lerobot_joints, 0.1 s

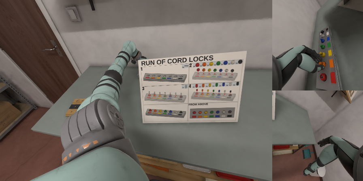R joints 104 82 -65 132 -129 103 -136, 429 -185 278, -1 0 -100, 100 0 -1, 81, tips 13 -10 103, 18 89 104, 3 90 105. L joints 29 67 21 39 102 -90 -31, 449 697 45, 0 0 -100, -98 19 0, 13, tips 12 -27 105, 20 -52 106, 5 -52 105. Torso joints 227. Base. Head 62 39. Camera 107 77 516, 26 68 -68, 88 -46 -13
{"right_j1.pos": 104.2, "right_j2.pos": 81.8, "right_j3.pos": -64.8, "right_j4.pos": 132.3, "right_j5.pos": -129.3, "right_j6.pos": 102.6, "right_j7.pos": -135.6, "right_grip.pos": 100, "right_thumb_x.pos": 12.6, "right_thumb_y.pos": -10.4, "right_thumb_z.pos": 103.3, "right_index_x.pos": 17.8, "right_index_y.pos": 89.0, "right_index_z.pos": 104.3, "right_middle_x.pos": 3.4, "right_middle_y.pos": 89.6, "right_middle_z.pos": 105.3, "left_j1.pos": 29.0, "left_j2.pos": 66.6, "left_j3.pos": 20.9, "left_j4.pos": 39.4, "left_j5.pos": 102.0, "left_j6.pos": -90.4, "left_j7.pos": -31.1, "left_grip.pos": 16, "left_thumb_x.pos": 12.4, "left_thumb_y.pos": -26.8, "left_thumb_z.pos": 104.8, "left_index_x.pos": 20.3, "left_index_y.pos": -52.2, "left_index_z.pos": 105.9, "left_middle_x.pos": 5.4, "left_middle_y.pos": -52.3, "left_middle_z.pos": 105.2, "t1.pos": 227.0, "forward.pos": 0.0, "left.pos": 0.0, "turn_left.pos": 0.0, "pan.pos": 62.5, "tilt.pos": 39.4}

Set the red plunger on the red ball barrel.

{"right_j1.pos": 104.2, "right_j2.pos": 81.8, "right_j3.pos": -64.8, "right_j4.pos": 132.3, "right_j5.pos": -129.3, "right_j6.pos": 102.6, "right_j7.pos": -135.6, "right_grip.pos": 100, "right_thumb_x.pos": 12.6, "right_thumb_y.pos": -10.3, "right_thumb_z.pos": 103.3, "right_index_x.pos": 17.8, "right_index_y.pos": 89.0, "right_index_z.pos": 104.3, "right_middle_x.pos": 3.4, "right_middle_y.pos": 89.6, "right_middle_z.pos": 105.3, "left_j1.pos": 28.9, "left_j2.pos": 66.8, "left_j3.pos": 20.9, "left_j4.pos": 40.0, "left_j5.pos": 102.2, "left_j6.pos": -90.8, "left_j7.pos": -30.4, "left_grip.pos": 16, "left_thumb_x.pos": 12.5, "left_thumb_y.pos": -26.0, "left_thumb_z.pos": 104.8, "left_index_x.pos": 20.3, "left_index_y.pos": -52.5, "left_index_z.pos": 105.9, "left_middle_x.pos": 5.4, "left_middle_y.pos": -51.6, "left_middle_z.pos": 105.1, "t1.pos": 227.0, "forward.pos": 0.1, "left.pos": -0.2, "turn_left.pos": 0.0, "pan.pos": 62.4, "tilt.pos": 39.4}
